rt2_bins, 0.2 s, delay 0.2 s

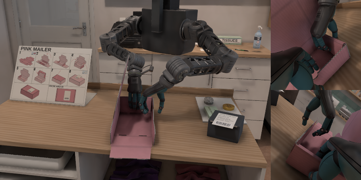R 568 237 39, 5 4 -100, 79 61 7, 20, tips 15 27 124, 21 61 126, 4 62 125, -12 62 121. L 606 359 68, -3 3 -100, -43 90 4, 40, tips 15 -19 124, 21 -74 125, 4 -74 125, -13 -75 122. Base. Camera 1467 998 547, -71 -61 -34, -65 76 0

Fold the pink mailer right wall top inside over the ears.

0 128 128 128 128 128 128 244 128 130 127 128 127 128 128 127 128 128 127 127 128 128 113 128 128 128 150 128 128 128 128 128 128 128 128 128 128 128 128 128 128 128
